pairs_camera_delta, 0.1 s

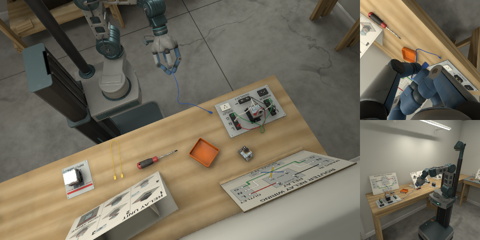R -39 -218 1064, 23 83 50, 95 -31 8, 0, tips 0 -9 157, -23 0 98, 0 10 155, 12 0 135. Base. Camera 1996, -7 -38 -92

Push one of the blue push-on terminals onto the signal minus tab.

position x=-2 y=-6 z=-3 rotation rx=-1.2 ry=+2.0 rz=-1.2 grip=+1 thumb thumb_x=+0 thumb_y=+12 thumb_z=-6 index index_x=-1 index_y=+0 index_z=+1 middle middle_x=+0 middle_y=-12 middle_z=-7 ring ring_x=+2 ring_y=+0 ring_z=-1 | base forward=+0 left=+0 turn_left=+0.0
